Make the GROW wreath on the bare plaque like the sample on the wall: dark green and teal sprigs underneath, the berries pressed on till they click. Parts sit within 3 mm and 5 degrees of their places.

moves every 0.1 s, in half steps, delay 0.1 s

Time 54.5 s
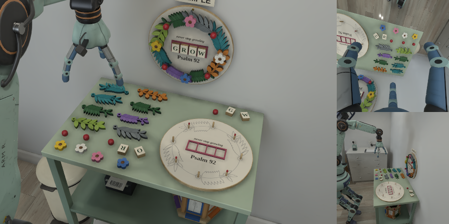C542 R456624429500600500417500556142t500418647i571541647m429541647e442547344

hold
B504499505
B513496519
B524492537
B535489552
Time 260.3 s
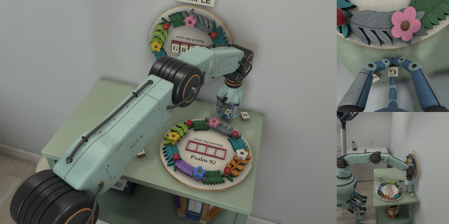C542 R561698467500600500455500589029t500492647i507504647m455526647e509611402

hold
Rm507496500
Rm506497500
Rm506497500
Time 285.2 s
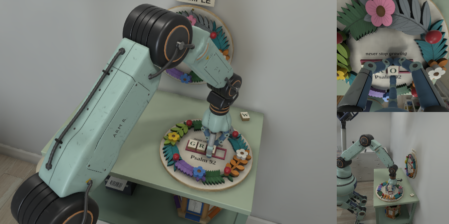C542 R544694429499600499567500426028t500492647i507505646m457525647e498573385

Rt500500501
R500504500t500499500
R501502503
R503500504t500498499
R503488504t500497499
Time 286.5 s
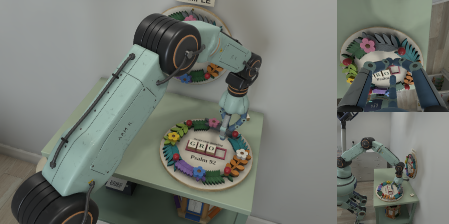C542 R559684439499600499547499412028t500491647i507505646m456525647e503578386

R591508555501542498500
R580524549501536498500
R566534542504530497500
R543536526504518497500
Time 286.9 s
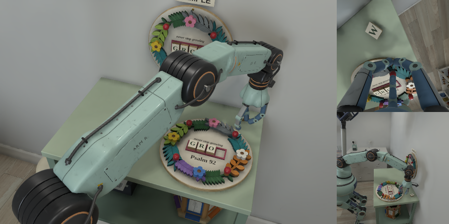C542 R577687451499600499520499402028t500491647i507505646m456525647e515602392

R520534513501508498500
R508522507
hold
hold
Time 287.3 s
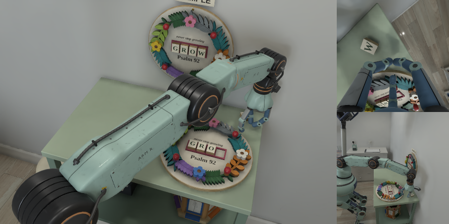C542 R581693453500600499513500401028t500491647i507505646m456525647e519619394

hold
Rt500494500m505497500
Rt500492499i500499501m510494501
R500500500t500489501m506497503
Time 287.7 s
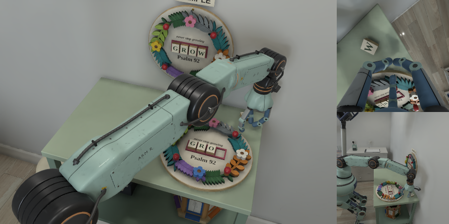C542 R581693453500600500513500401029t500489647i507505646m458524647e519618394

Rt500479506m506497503
Rt500479505m506497502
Rt500478504m507496502
Rt500478501m508495501
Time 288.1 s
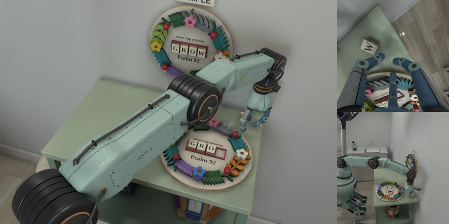C542 R581693453500600500513500401037t500467651i507504647m466520650e519618394

Rt500478500m508495501
Rt500478498m510494499
Rt500478497m510494499
Rt500480496m511494498
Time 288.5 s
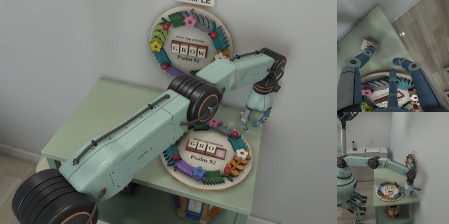C542 R581693453500600500513500401047t500441651i507504647m476514651e519618394

Rt500485497m510494498
Rt500488497m510494497
Rt500491498m510494497
Rt500492498
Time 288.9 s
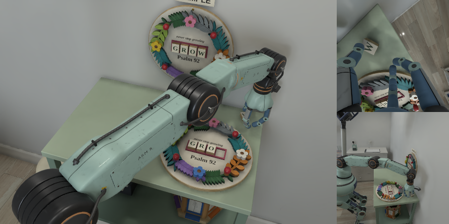C542 R581693453500600500513500401051t500421647i507504647m487507648e519618394

Rt500492498
Rt500492497
Rt500494497
hold
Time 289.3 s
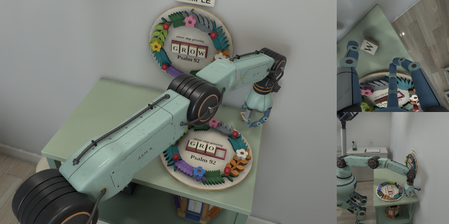C542 R581693453500600500513500401054t500411644i507504647m492504647e519618394

hold
hold
R498510499500502500500t500498499
R498520499500504500500
R499522502
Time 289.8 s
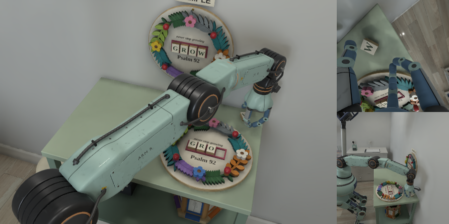C542 R581694453500600500513500401056t500408643i507504647m492504647e519618394

R500520504
hold
hold
hold
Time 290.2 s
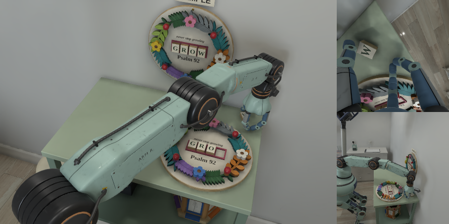C542 R581698454500600500512500401057t500407642i507504647m492504647e519621394

R500500500
Rt500502501
Rt500507504
hold
hold
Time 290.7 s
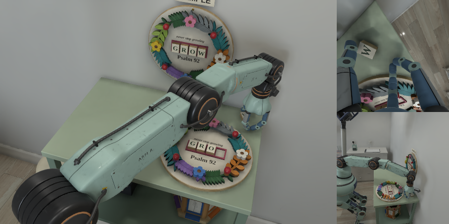C542 R581697454500600500512500401054t500411644i507504647m492504647e519621394

Rt500501501
Rt500500499
Rt500498499
Rt500497498
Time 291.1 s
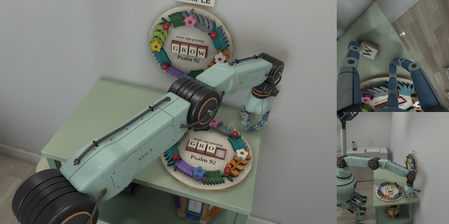C542 R581697454500600500512500401053t500413646i507504647m492504647e519621394

Rt500502501
Rt500502501
hold
Rt500501500
hold
Rt500498499
Rt500504502
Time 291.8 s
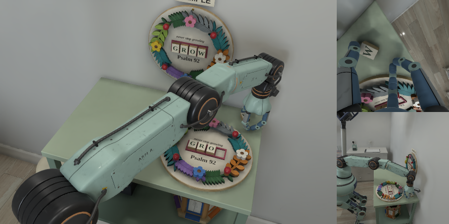C542 R581697454500600500512500401052t500414646i507504647m492504647e519621394

Rt500512505
hold
Rt500512504
Rt500509503
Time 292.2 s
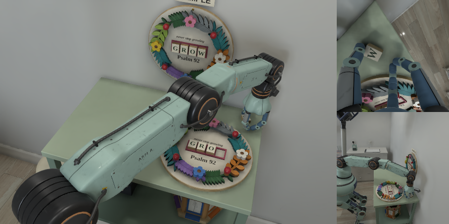C542 R581697454500600500512500401045t500425650i507504647m492504647e519621394

Rt500507502
Rt500506501
Rt500503500
Rt500503500
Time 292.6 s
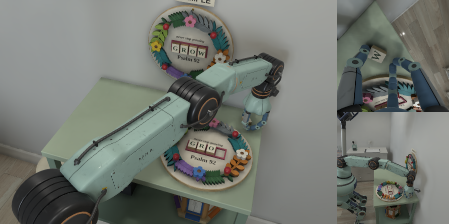C542 R581697454500600500512500401039t500434652i507504647m492504647e519621394

Rt500504500
Rt500505500
Rt500505500
Rt500505500
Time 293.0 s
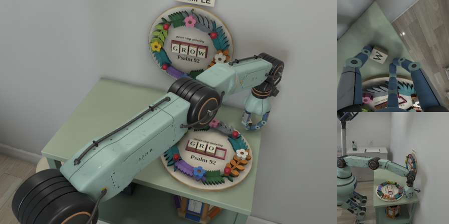C542 R581697454500600500512500401036t500438652i507504647m492504647e519621394

Rt500505500
Rt500505500
R498486499t500505500
R497468496501502498500t500505500
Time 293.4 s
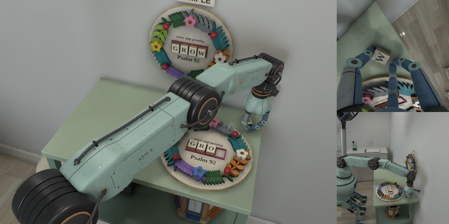C542 R581697454500600500512500401032t500444652i507504647m492504647e519621394

R487458486501506498500
R473456471502510497500t500503499
R463456459503512495500t500503499
R451462445502516492500t500503499
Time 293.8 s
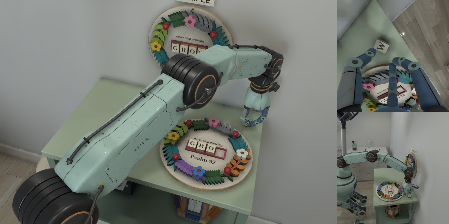C542 R577688450502600501506501400029t500449652i507504647m492504647e516604393

R436474430503524490500t500504499
R424484419506528490500t500504499
R416496409506528490500t500504499
R416510409505528491500t500504499
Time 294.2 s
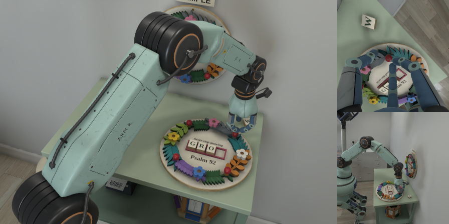C542 R563682434511599505488506401026t500454651i507504647m492504647e503576384

R422526415507528492500t500504499
R439538434506522494500t500504499
R468544464502512497500t500504499
R488538489t500504499
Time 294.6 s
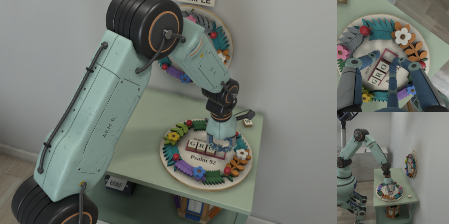C542 R549688418519598507472512405023t500459649i507504647m492504647e493562376

R497520498t500503498
Rt500503498
R501500498t500503498
hold
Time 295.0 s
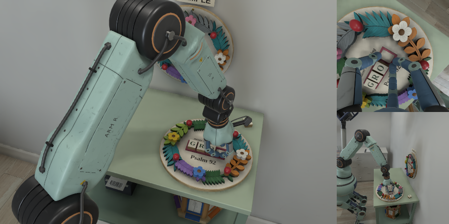C542 R548692417519598507471512405020t500463647i507504647m492504647e494563377

R503496504
R509482509499496502500
R524472527496490503500
R545468550494484506500
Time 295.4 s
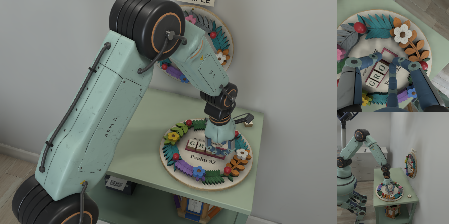C542 R550689419518598506473511404019t500464647i507504647m492504647e494563377

R562472569492478509500
R572480580494474510500
R577488584494472510500
R579498588494472510500
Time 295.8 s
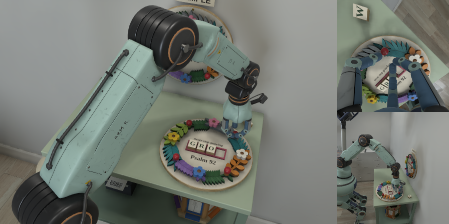C542 R563684434510599503489504401019t500464647i507504647m492504647e501572382

R572508580495474509500
R558518565498480508500
R547522551499484506500
R536528538500486504500
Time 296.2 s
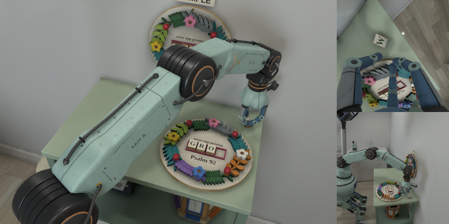C542 R577687450501600500507500400019t500464647i507504647m492504647e514598391

R521534523
R509526512501498498500
R504510505501498498500
R502502501
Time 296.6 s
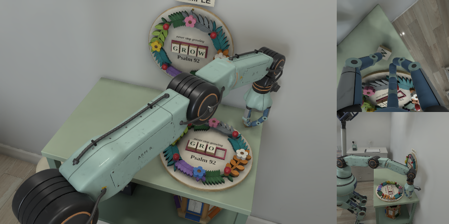C542 R581693454500600500512500401019t500464647i507504647m492504647e519618394

hold
hold
hold
Rt500489500
Rt500481500
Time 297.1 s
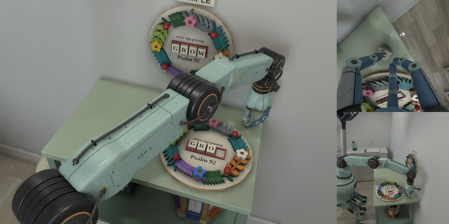C542 R581693454500600500512500401019t500464647i507504647m492504647e519618394

Rt500483500
hold
hold
hold
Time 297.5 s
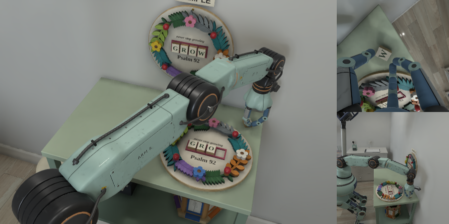C542 R581693454500600500512500401030t500447647i507504647m492504647e519618394

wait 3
R499510502
R501520503
R501522503
R501520503
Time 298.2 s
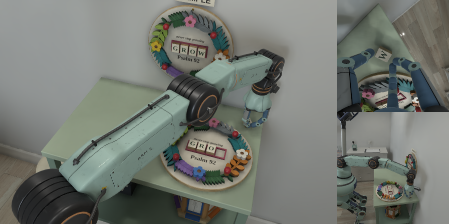C542 R581695454500600500512500401031t500446647i507504647m492504647e519620395

R501512503
hold
hold
hold
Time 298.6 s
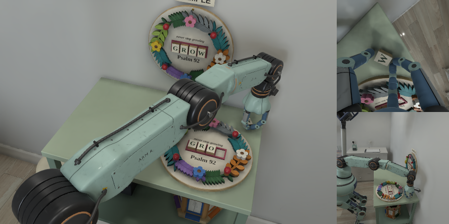C542 R581698455500600500512500401031t500446647i507504647m492504647e519623395

Rt500511500
hold
Rt500510500
Rt500509500
Rt500509500
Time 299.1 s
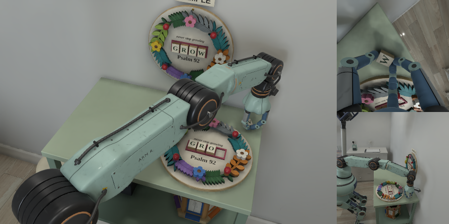C542 R581698455500600500512500401024t500456647i507504647m492504647e519623395

Ri500499499
Rt500507499m501498499
Ri500497499m502496499
R500500500i499495498m502494498
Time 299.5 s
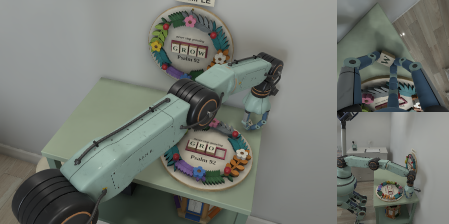C542 R581697455500600500512500401023t500459647i508506647m493506647e519623395

Ri499494498m502492497
Ri498493497m502492497
hold
R500498500
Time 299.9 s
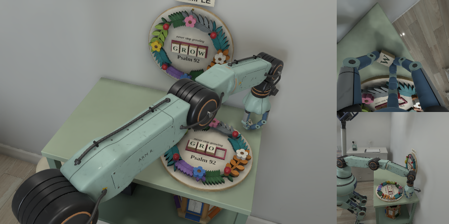C542 R581697455500600500512500401023t500458647i508504646m493504646e519623395

R500484500
R497470496
R487460486501506498500
R476454473502510497500
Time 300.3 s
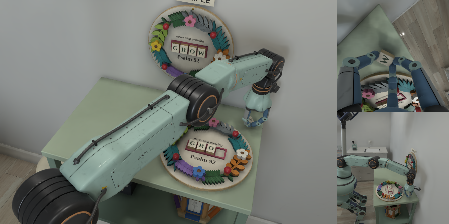C542 R581693454501600500512500401023t500458647i508503646m493503646e519620395

R464454462503512495500
R452462446502518492500
R440472432502522492500
R429484421505524491500
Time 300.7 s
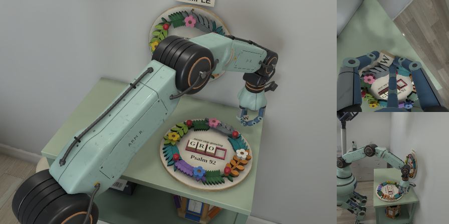C542 R572684445506600502500502400023t500458647i508503646m493503646e511591390

R427494418505526491500
R427504418505526491500
R428514420505526491500
R434526429506522494500
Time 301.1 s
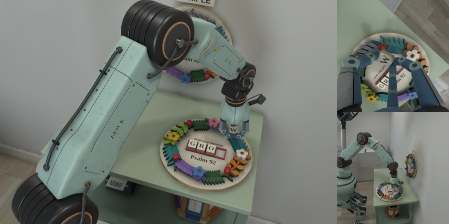C542 R557683427515599506481508402023t500458647i508503646m493503646e498569380

R447536443505518496500
R472538468501510498500
R491534491
R501522498
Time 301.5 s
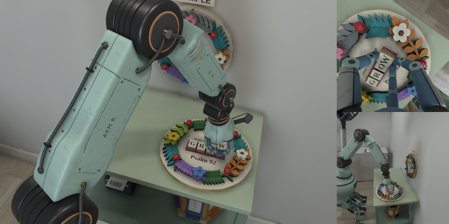C542 R548690417519598507471512405023t500458647i508503646m493503646e493562376

hold
hold
hold
R497502501502500501500
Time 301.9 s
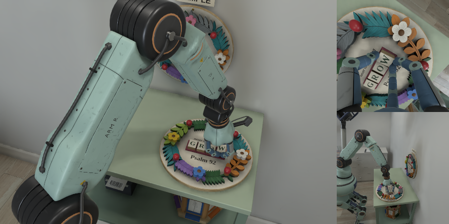C542 R548692417518598506471512405023t500458647i508503646m493503646e494564377

R495506502503502504500
R496508500
R498508499
R498504499
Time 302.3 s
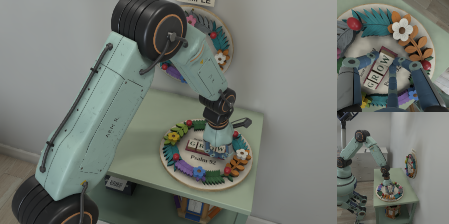C542 R548693417517598507470512405023t500458647i508503646m493503646e494564377

R497502498
R497500498499500502500
R498500499499500506500
R500502500496500511500
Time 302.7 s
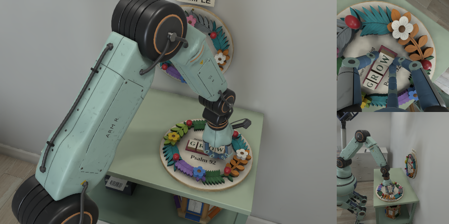C542 R547694417516599507470512405023t500457647i508503646m493503646e494564377

R504504500494500519500
R506504501492500523500
R505504503493498521500
R502502501495498513500
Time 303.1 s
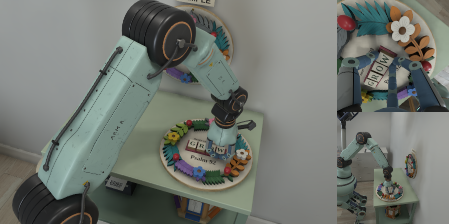C542 R548694417502600502469503405023t500457647i508502646m493503646e498568378

R500502500
hold
hold
R499500502500500500500t500490500i499502501m501500500
Rt500488501i497503501m501500500
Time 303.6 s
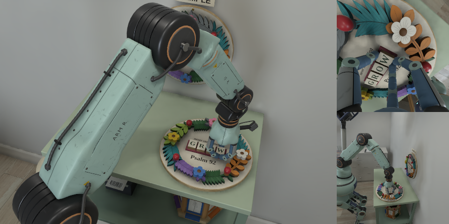C542 R548694417498600501469500405023t500457647i508502646m493502646e501570379

Rt500488500i495504500m500499500
R500502500t500490499i495504500m500499500
Rt500498499
Rt500501499i498501499m501500499
